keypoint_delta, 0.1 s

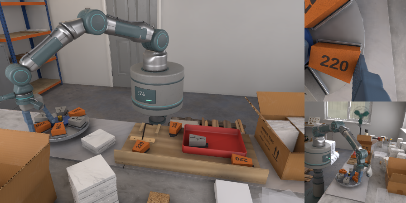R -513 494 779, 0 100 0, -66 0 -75, 73. Base. Camera 1353, 0 42 91, 100 1 0

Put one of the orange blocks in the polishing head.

R499494500504501503498501496 B500500500
